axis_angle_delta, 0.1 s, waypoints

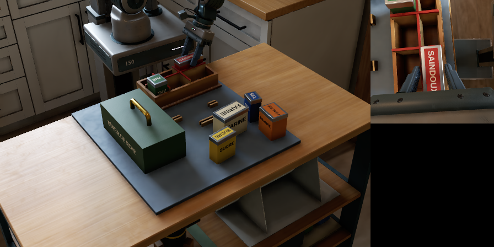R 350 80 98, 3 -44 -90, -100 -7 0, 49. Base. Camera 1726 -684 1015, -70 38 -60, 49 87 -3

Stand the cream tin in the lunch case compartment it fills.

position: 0.8 0.0 3.1; rotation: 0.43 0.56 0.71 0.1
base: 0.0 0.0 0.0
